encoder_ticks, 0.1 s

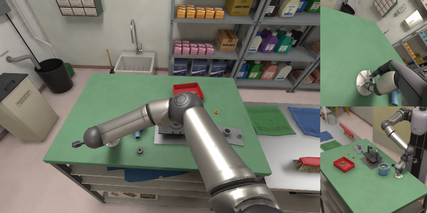R joints 90 13 66 90 -127 -78 112, 530 33 20, 0 0 -100, 92 -39 0, 4, tips 13 28 104, 14 51 105, 6 37 54, -8 34 49. Torso joints 831. Base. Head -22 48. Camera 124 -31 622, 62 -25 -74, -38 -93 0
3074,2193,2804,3073,600,1165,3326,4,13,28,104,14,51,105,6,37,54,-8,34,49,831,0,0,2048,1797,2594

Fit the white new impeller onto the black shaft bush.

3095,2207,2812,3097,614,1159,3315,0,14,39,101,15,41,102,6,37,54,-8,34,49,831,0,0,2048,1797,2594
